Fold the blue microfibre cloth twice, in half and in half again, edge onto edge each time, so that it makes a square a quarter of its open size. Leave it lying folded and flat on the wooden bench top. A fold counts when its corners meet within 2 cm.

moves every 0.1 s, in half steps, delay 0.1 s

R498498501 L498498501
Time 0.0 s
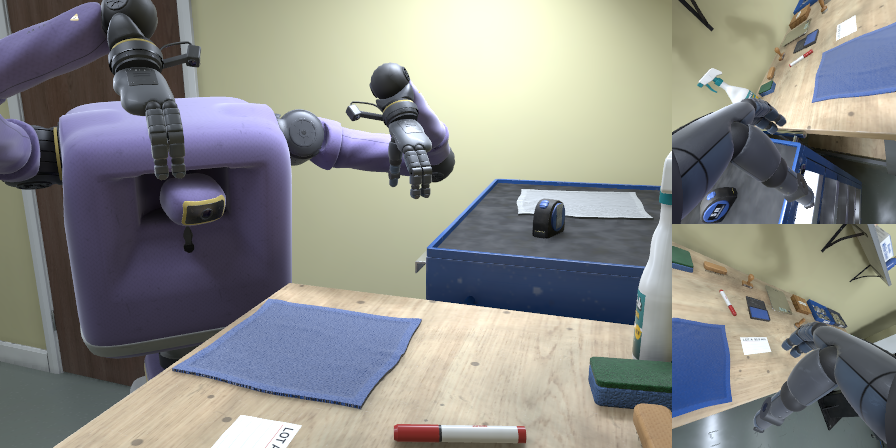C514 R446528443501600500536500407083t517489604i526592607m507592607e365510465 L529555526499600500464499593083t517511604i526408607m507408607e552555600

Le500508492
Le498520477
Le497532468
Le496536463
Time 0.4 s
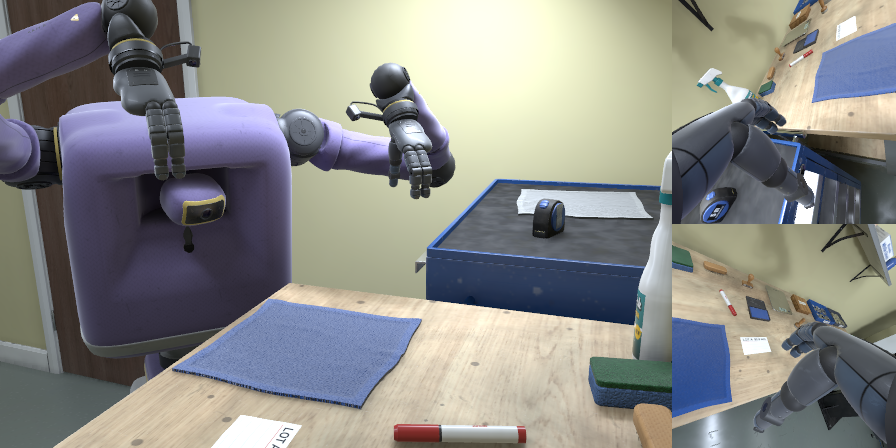C514 R446528443500600500536500407083t517489604i526592607m507592607e365510465 L529555526499600500464499593083t517511604i526408607m507408607e552558598

Le496526472
hold
hold
L497498503
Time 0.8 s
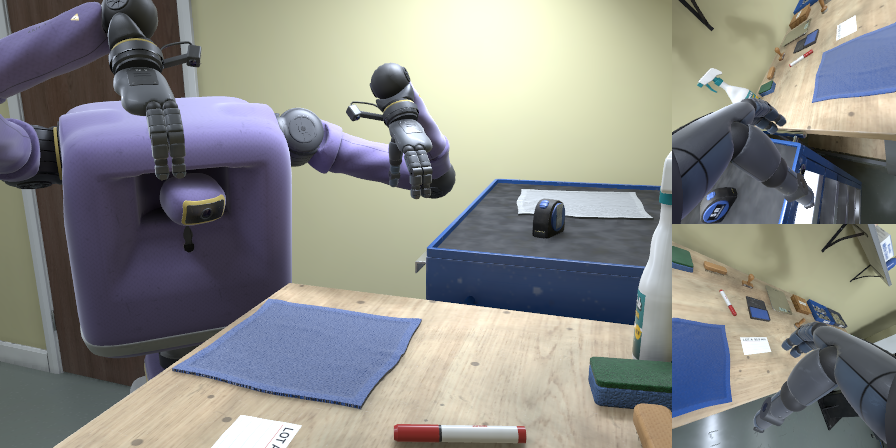C514 R446528443500600500536500407083t517489604i526592607m507592607e365510466 L529555526499600500464499593083t517511604i526408607m507408607e551563592

hold
hold
R496504501500498500500t500509501i500491500m500491500 L495498490498500501500t500491501i500509500m500509500e505488506
R495514503500494500500t500511501i500488500m500488500 L491502474494498505500t500489501i500512500m500512500e508472515
R497528503500488500500t500513501i500488500m500488500 L483508451490496507500t500487501i500512500m500512500e510456515
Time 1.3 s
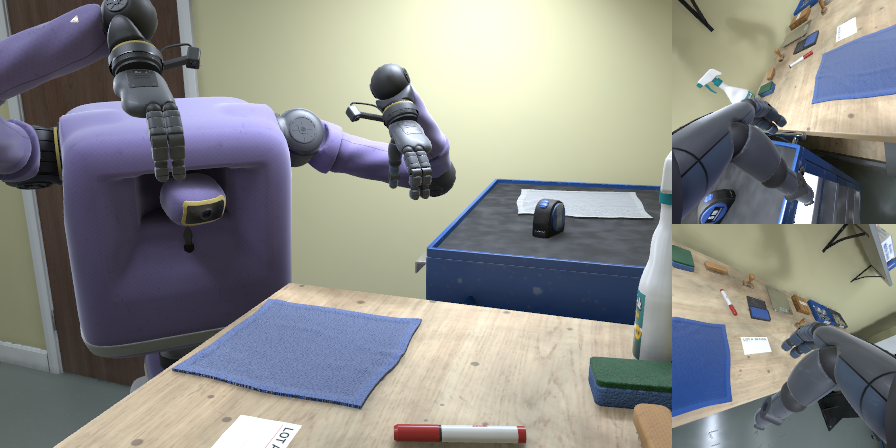C514 R446529443500600500538500407078t517494605i526587607m507587607e365511465 L528555524498600499463500593078t517506605i526413607m507413607e551562593

R498538501499482498500t500512500i500489500m500489500 L475514430485492510500t500488500i500511500m500511500
R496548501499480498500t500512500i500488500m500488500 L467520420482488511500t500488500i500512500m500512500
R496554499500478500500t500506500i500489500m500489500 L457526412483484510500t500494500i500511500m500511500
R498556501500478500500t500508500i500495500m500498500 L447530416484482506500t500492500i500505500m500502500
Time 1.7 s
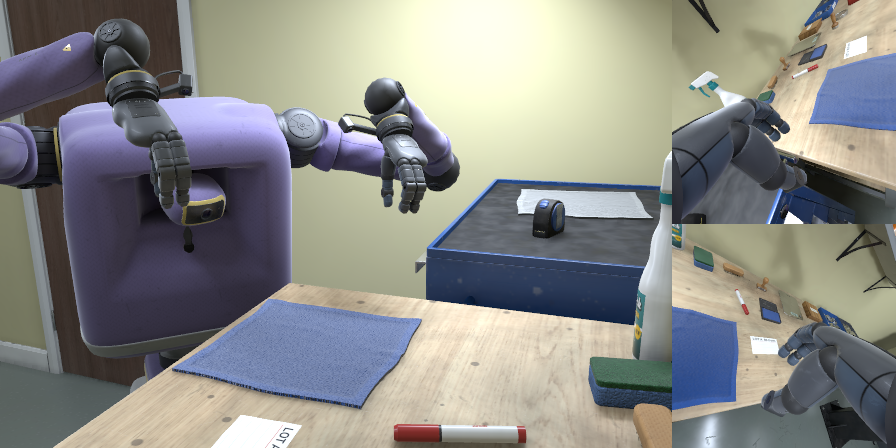C514 R446538443501600499550499413049t517508606i526573607m507573607e361517463 L523560508491599488456507590049t517492606i526427607m507427607e553558589

R497554503498478499500t500504500i500496500m500496500 L439532424487478500500t500496500i500504500m500504500
R497554503498478499500t500507500i500494499 L432536432490472497500t500493500i500506499
R496554501500478500500t501516498i500487497m500492499 L432538441493468494500t501484497i500513497m500508498
R498546501500482500500t500503500i500497500m500498500e484526497 L442532456496470493500t500497500i500503500m500502500e455520410
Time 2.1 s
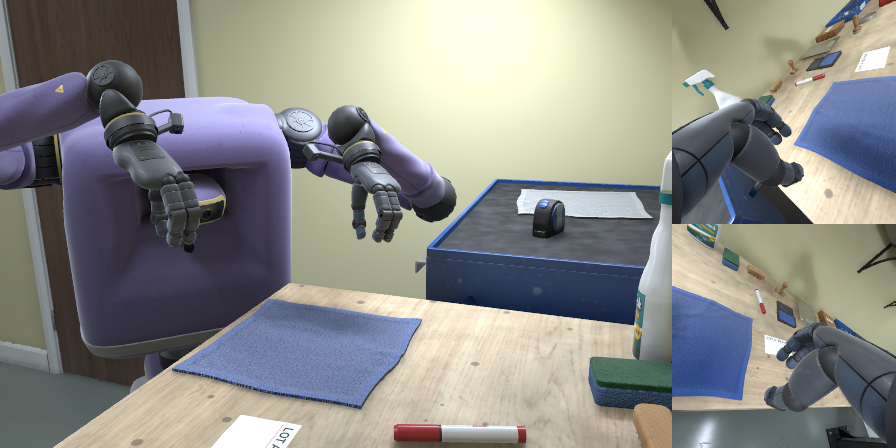C514 R446551443501600499564498423036t517515606i526567607m507567607e357525461 L509568491494597478441514579036t517485606i526433607m507433607e547569565

R498536501501486498500t500496500i500502500m500502500 L453524468497476495500t500504500i500498500m500498500e477486435
R499528504501486498500 L462520474499480496500e498446449
R499532504500486500500 L461522476501480496500e503418447
R498528501498488499500 L461520478501480496500e498406443
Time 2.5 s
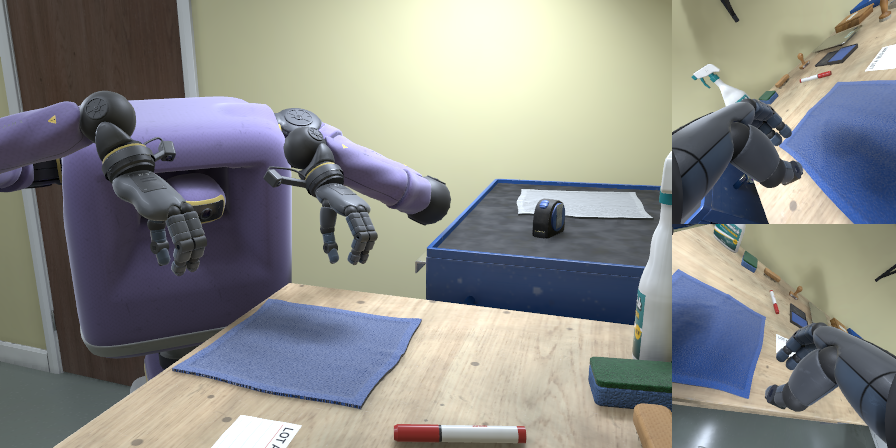C514 R446560443502600499572498431036t517515605i526566606m507566606e353531460 L499574483503597477428518567036t517485605i526434606m507434606e541566548

R498530501500488500500 L460522480503480497500e484410439
R499530502500486500500 L457522483505480497500e468416437
R499538502501484498500 L443524494509478496500e447406426
R498544501499482498500 L431526507516476496500e425404422
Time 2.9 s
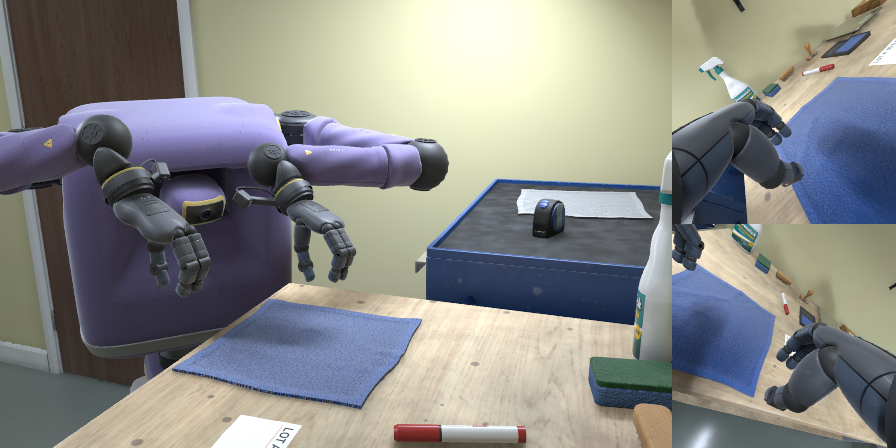C514 R446567443502600499579498439038t517514605i526567606m507567606e352535460 L491579479509598481419519555037t517486605i526433606m507433606e537546535

R498552501498480499500 L427522522522476496500e412418429
R499554504500478500500 L428518539528478496500e411438441
R499552504500478500500 L435516550530482496500e421456456
R499544502499480498500 L443512552530486498500e436472469
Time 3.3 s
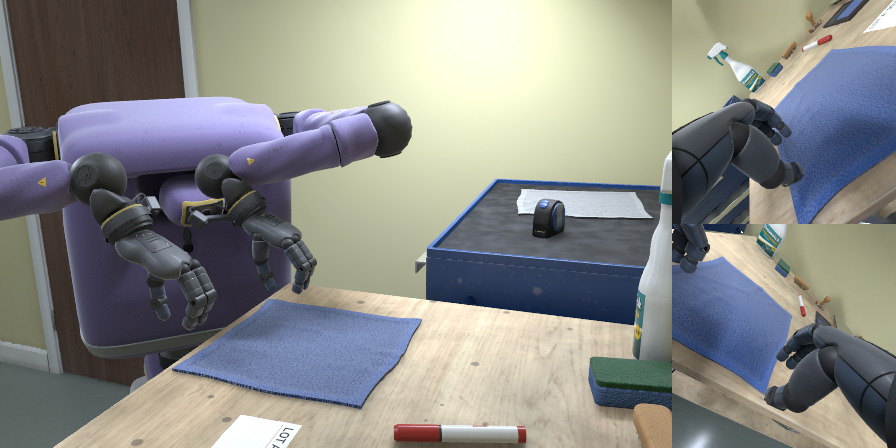C514 R446579443503600499588497452038t517514605i526567606m507567606e349542460 L475585485515599500411514543037t517486605i526433606m507433606e519528519

R501532502499486498500 L458508544523490500500e456480481
R499524502500492500500 L472504531516494503500e470486489
R501508502500496500500 L487500517508498502500e487492496
Le496500499
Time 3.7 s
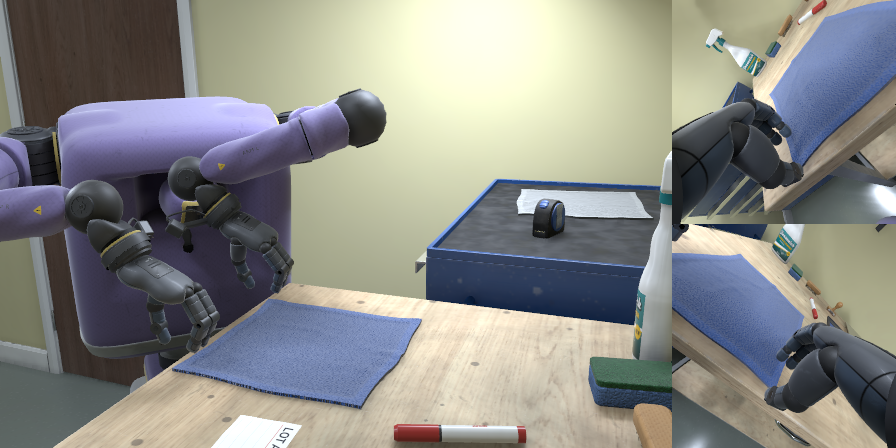C514 R445586442504600499592496461038t517514605i526567606m507567606e348546461 L467586493515598516408508538037t517486605i526433606m507433606e508523514

hold
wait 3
R499496504
R501494504 L501496504
hold
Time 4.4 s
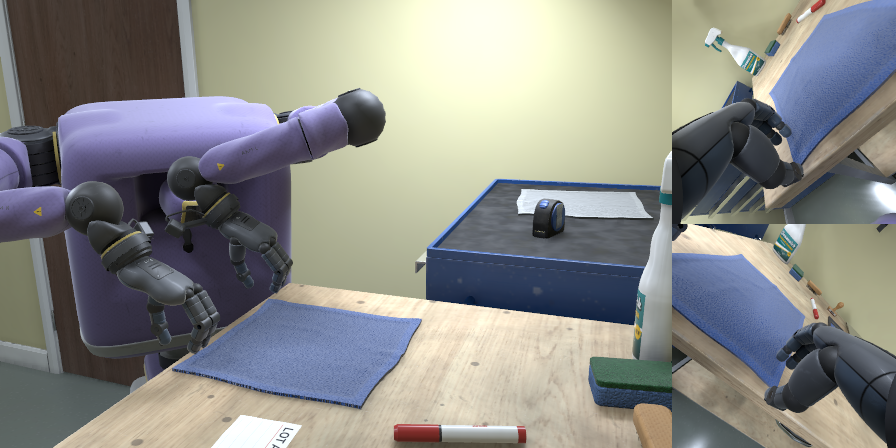C514 R446586443504600499592496461038t517514605i526567606m507567606e348547461 L467586494515598516408507539037t517486605i526433606m507433606e507522514

hold
hold
R505502504t500502500i500499500 L504504499t500498500
R512508503t500507500i500496500m500498500 L509510498t500493500i500504500m500502500e499492502
R513516504499500502500t500503500i500498500m500499500 L509518498t500497500i500502500m500501500e496488501
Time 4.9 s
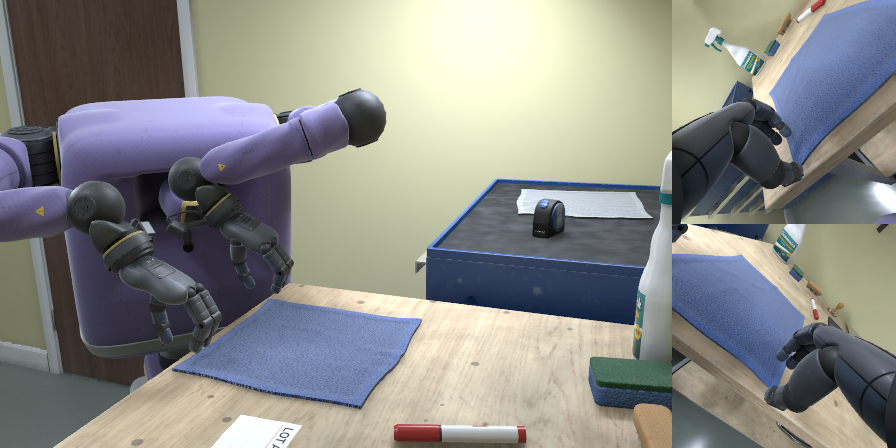C514 R447587443504600499592496461037t517514605i526567606m507567606e349547461 L468587494515598516408507539037t517485605i526433606m507433606e508523514

R509522505t500508499i500495499m500497500 L507522498t500492499i500506499m500503500e490488499
R505522504t500498500i500499500m500499500 L504524499t500502500i500501500m500501500e488488499
R501518502 L501520502e490496497
R499512502 L499514502e495504496
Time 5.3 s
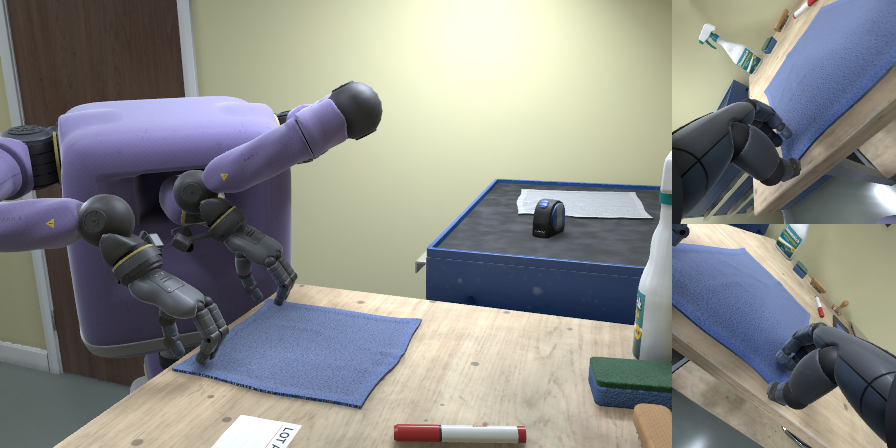C514 R448591443503600498592497461029t517519605i526564606m507564606e351549461 L469592493515598516408507539029t517481605i526436606m507436606e506519514

R499510502 L499508502
hold
hold
R499502502t500505500i500496500m500496500 L501500502t501496501i500504501m500504501
R502500501 L504500501
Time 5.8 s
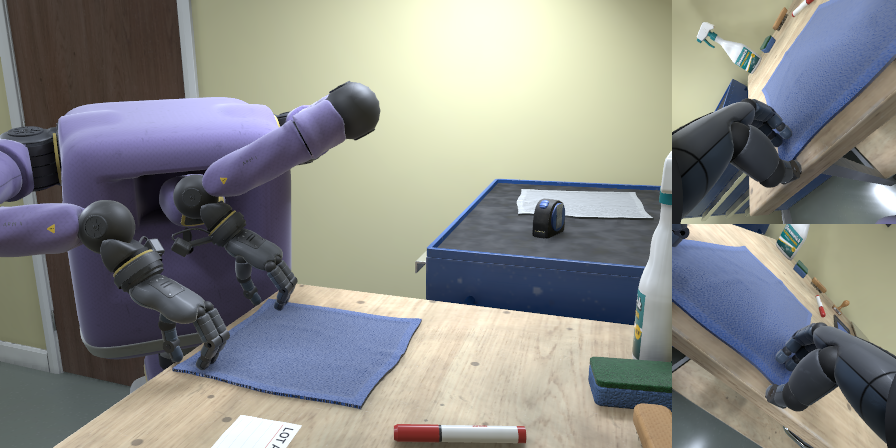C514 R448593443503600498592496461032t517516605i526563606m507563606e351550461 L469594493514598516408507539031t516483605i526436606m507436606e505520514

R504500499 L506500500i500505500m500505500
R504500501t500504500i500496500m500496500 L506502500501500498500t500494500i500506500m500506500
R504500501t500504500i500496500m500496500 L506502502t500494500i500506500m500506500
R504500499i500496501m500496501 L506502502t501493500i500505500m500505500
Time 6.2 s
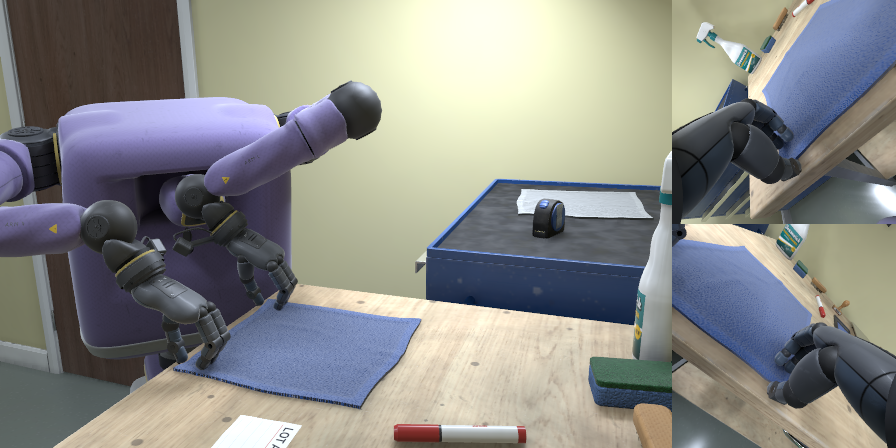C514 R449593443503600498592496461023t517521605i526559606m507559606e352550461 L470593492515598516408507539024t516481606i526441607m507441607e506519514

R504500499t500504500i500496501m500496501 L506502500t501493500i500506500m500506500
R504502501t500504500i500496500m500496500 L506502502t501493500i500506500m500506500
R504502501t500504500i500495500m500495500 L506502502t500493499i500505500m500505500
R504502499t500504500i500495500m500495500 L506502502t500493499i500506500m500506500
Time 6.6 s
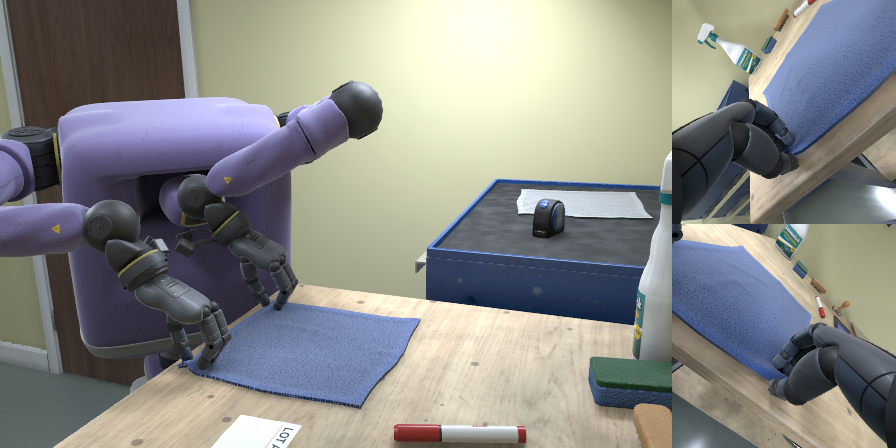C514 R451593442503600498592496461013t517525606i526554606m507554606e353550461 L471593492515598516408508539010t517473606i526448607m507448607e507519514

R504502501t500504500i500496500m500496500 L506502502t500494500i500501500m500506500
R504502501t500505500i500496500m500496500 L506502502t500494500i500499500m500505500
Rt500506500i500495500m500495500 Lt500494500m500506500
Rt500507499 Lt501492499
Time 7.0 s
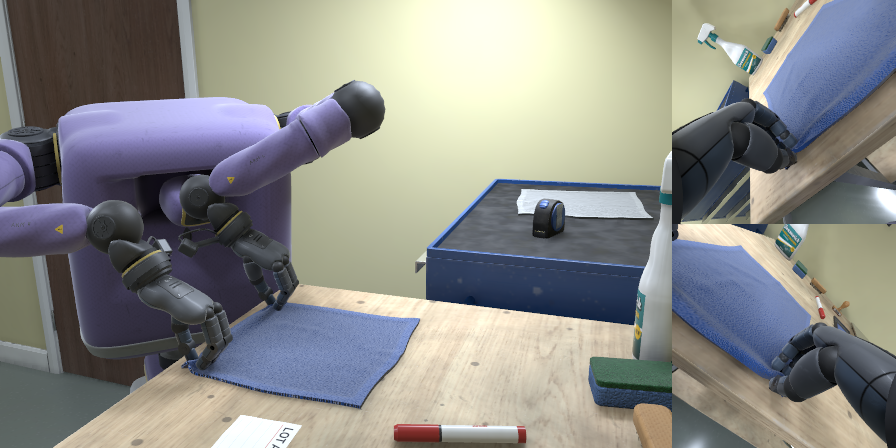C514 R452593442503600498592496461007t517527606i526549606m507549606e355550461 L472593491515598516408508539001t516469607i526452607m507452607e507519515

Rt499507499i500495500m500495500 Lt501495499
Rt499503499i500495500m500495500 Lt501497499
R498502501i500496500m500499500 L501502504m500506499
R497494503t500512497i500494497m500496498 L501494504
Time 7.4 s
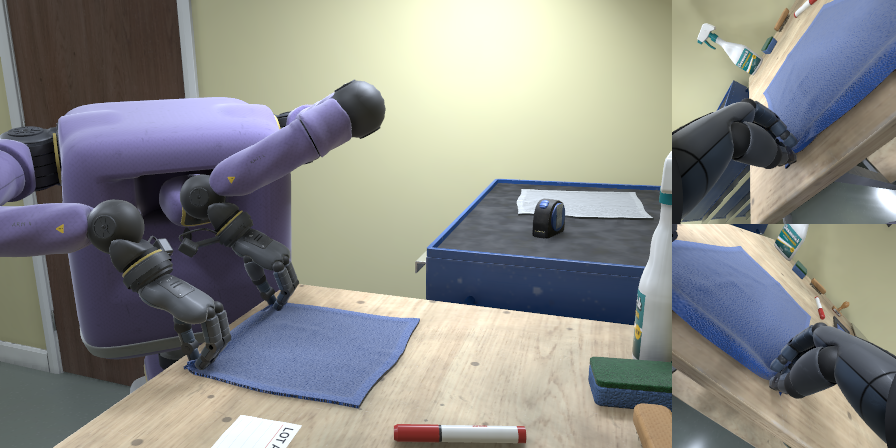C514 R452592442504600498592496461002t517529607i526546607m507546607e355550461 L472593491515598516408508539000t516467607i526452607m507452607e508519515

R497486503t501520494i500490495m500494497 L499484504t501492497i500504498m500503499
R497476503t502525491i500487493m500492496 L499476504t502485495i500508496m500505498
R497472503 L496474505t503479492i500513494m500507497
R497480503 L496482505t503479491i500513493m500508496
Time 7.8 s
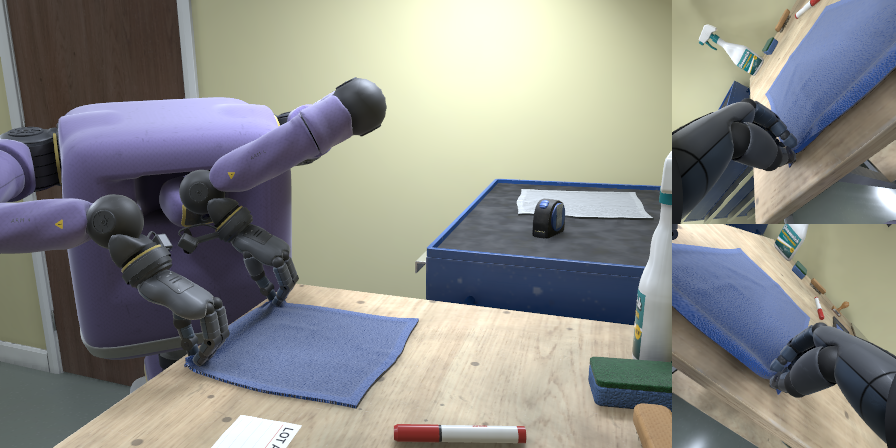C514 R452590442503600499592497461000t517530607i526546607m507546607e354549461 L472591491515597516408508539000t516466606i526452607m507452607e508518516

L499492504
hold
hold
hold
R488498507 L490498507503500505500
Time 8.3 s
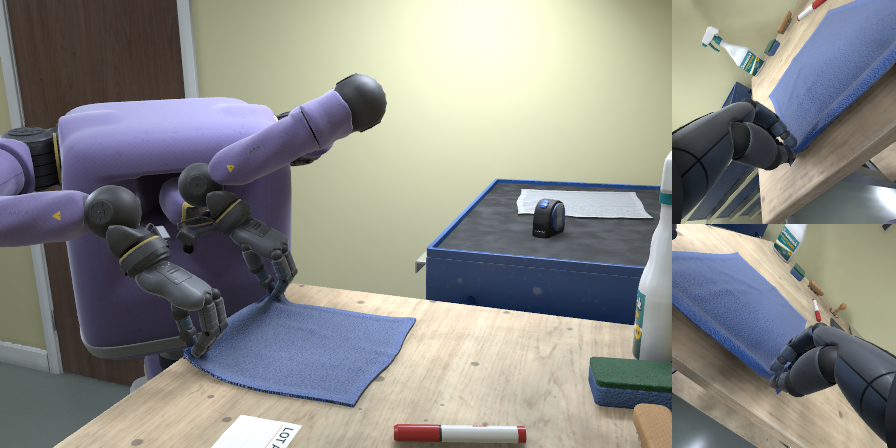C514 R451588442503600499592497461000t517531607i526546607m507546607e354548460 L472589492515597516408508539000t516464606i526453607m507453607e508517516

R473498513 L473498513504500509500e490496497
R450496523 L452496521506500514500e476482495
R432494532 L435494531509500519500e471484492
R425494534 L428494533509500519500i500513493
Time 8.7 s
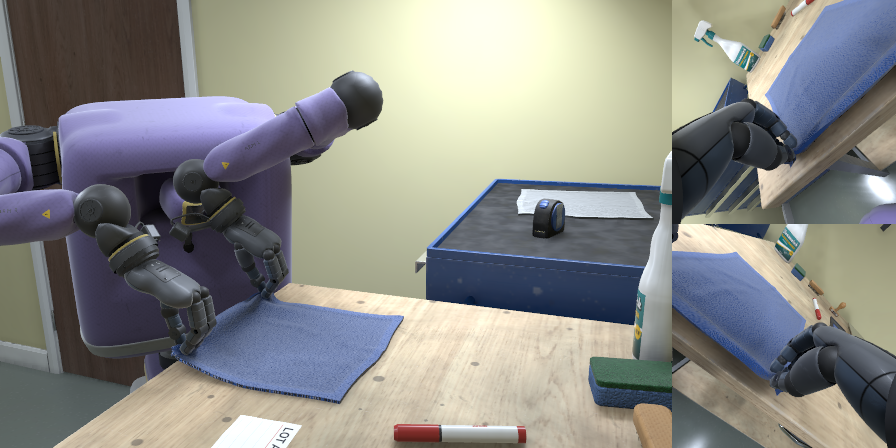C514 R445588445503600498592497461000t517531607i526546607m507546607e348547461 L466588494509598519408500539000t516464606i526453607m507453607e505515515

R428492533 L428492531508500517500
R438492528 L438492528504500514500
R449492525 L451492525504500509500
R466484517 L466486517503500505500
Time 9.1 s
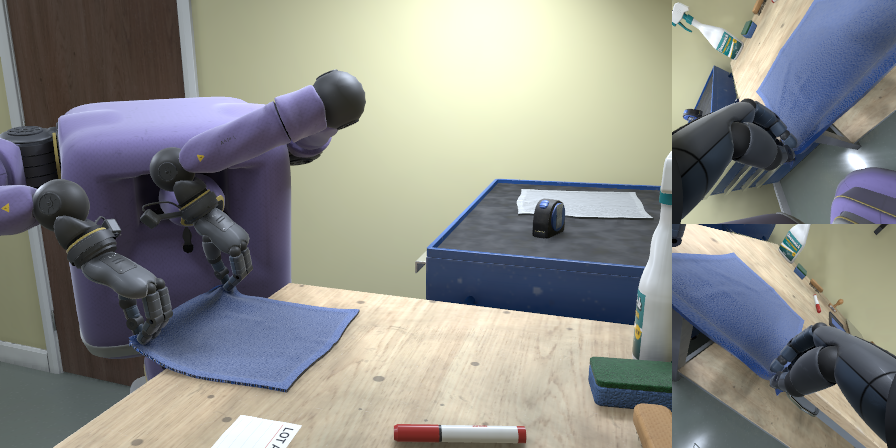C514 R430587451503600498592496461000t517531607i526546607m507546607e332547465 L450587501496597525409487538000t516464606i526453607m507453607e499515513

R481476509501500502500e486482504 L483478510501500502500
R511466497e517476490 L511466497498500499500e509472511
R540458485503500505500 L539460486497500497500e522452525
R566458475504500509500 L563460477498500493500e537452532
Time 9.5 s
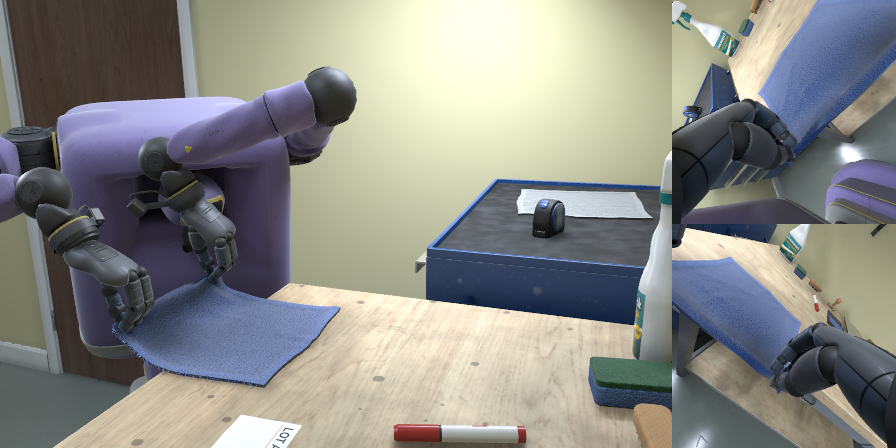C514 R426582453502600499592497461000t517531607i526546607m507546607e329544466 L446583502494597525409485538000t516464606i526453607m507453607e497512513

R580462469505500512500 L575464470498500491500
R589480466504500514500 L585480464497500495500
R590500464504500514500 L587500465
R583524466504500514500i500486493 L582524468501500504500
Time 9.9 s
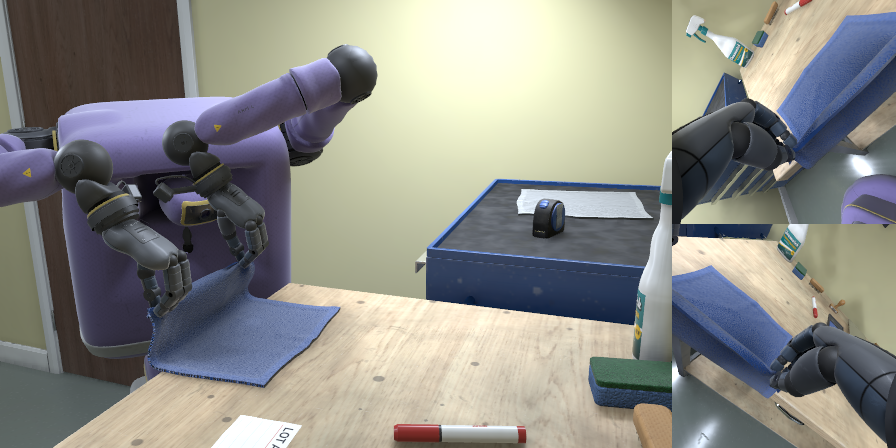C514 R442575446494600503592507461000t517531607i526545607m507545607e349539460 L462576495499597524408489538000t516464606i526453607m507453607e507505520

R571540471505500512500 L571540471502500507500
R557544477504500507500 L555542476502500507500
R543540481501500504500 L540536483503500505500
R526528489 L526524489501500502500
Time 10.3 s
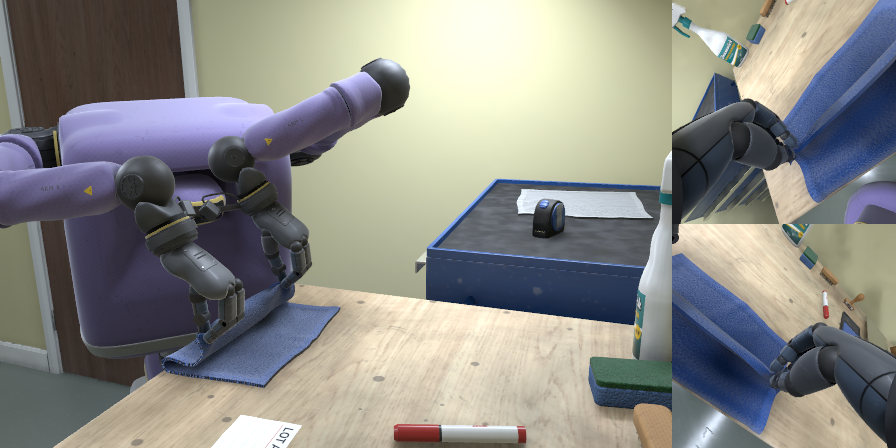C514 R458583439485599507591517462000t517531607i526545607m507545607e370541461 L478584488494597525409485538000t516464606i526453607m507453607e519512524

R514516496 L514514494499502502500
R504506499 L504506499
L499502502500500500500
hold
